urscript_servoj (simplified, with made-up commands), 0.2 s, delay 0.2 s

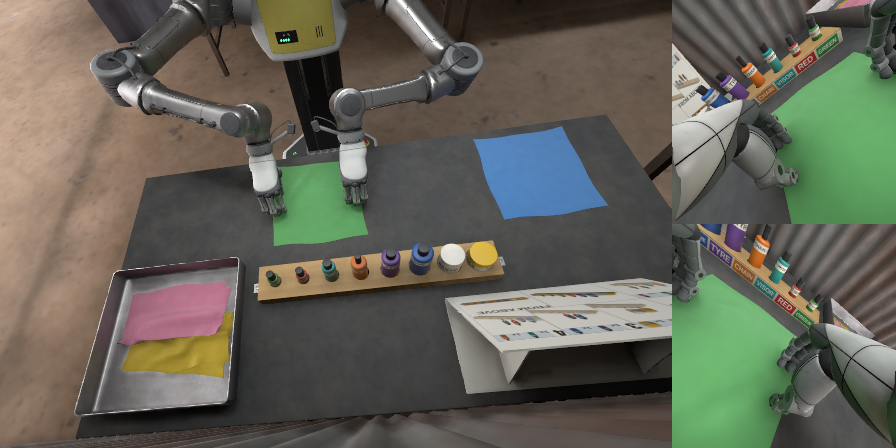R joints 83 50 -79 100 -125 69 -104, 655 -101 16, 2 0 -100, 100 0 2, 43, tips 13 17 134, 25 76 135, 6 77 135, -12 75 132. L joints 60 43 -63 115 35 -88 79, 658 98 17, 2 0 -100, -100 0 -2, 39, tips 13 -19 135, 25 -74 135, 6 -74 135, -11 -74 131. Torso joints 631. Base. Camera 1176 104 759, -50 -7 -86, 8 99 -12
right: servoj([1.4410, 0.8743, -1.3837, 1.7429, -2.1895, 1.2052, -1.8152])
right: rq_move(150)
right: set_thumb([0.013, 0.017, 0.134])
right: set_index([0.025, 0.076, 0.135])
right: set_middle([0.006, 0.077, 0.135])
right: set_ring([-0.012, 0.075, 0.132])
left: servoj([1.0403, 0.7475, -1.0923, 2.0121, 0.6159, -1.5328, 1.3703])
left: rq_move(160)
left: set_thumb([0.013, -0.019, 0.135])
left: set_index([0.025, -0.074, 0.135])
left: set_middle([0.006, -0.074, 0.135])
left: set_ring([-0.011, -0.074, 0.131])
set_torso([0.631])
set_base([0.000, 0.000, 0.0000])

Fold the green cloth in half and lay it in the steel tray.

right: servoj([1.4387, 0.8731, -1.3850, 1.7441, -2.1988, 1.2033, -1.8099])
right: rq_move(159)
right: set_thumb([0.013, 0.019, 0.134])
right: set_index([0.025, 0.074, 0.135])
right: set_ring([-0.012, 0.074, 0.132])
left: servoj([1.0356, 0.7483, -1.0947, 2.0111, 0.6059, -1.5273, 1.3718])
left: rq_move(234)
left: set_thumb([0.016, -0.040, 0.130])
left: set_index([0.023, -0.060, 0.132])
left: set_middle([0.006, -0.066, 0.133])
left: set_ring([-0.011, -0.065, 0.131])
set_base([0.000, 0.000, 0.0001])
